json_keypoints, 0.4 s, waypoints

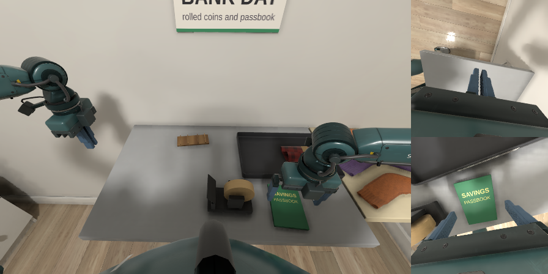R 344 -222 831, 0 0 -100, -7 -100 0, 110. L 458 355 902, 0 -1 -100, 100 -1 0, 6. Base. Camera 112 3 1267, 72 3 -69, 4 -100 0
{"right": {"points": [344.1, -221.9, 950.8, 348.8, -157.6, 830.5, 339.7, -287.3, 831.1]}, "left": {"points": [458.0, 357.1, 1022.2, 470.6, 355.3, 902.2, 444.8, 355.7, 902.2]}, "base": [0.0, 0.0, 0.000]}

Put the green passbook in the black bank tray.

{"right": {"points": [346.4, -218.8, 911.5, 351.4, -153.6, 791.8, 341.3, -283.2, 791.3]}, "left": {"points": [458.1, 356.9, 1022.2, 471.8, 355.1, 902.2, 443.9, 355.5, 902.2]}, "base": [0.0, -0.1, 0.000]}
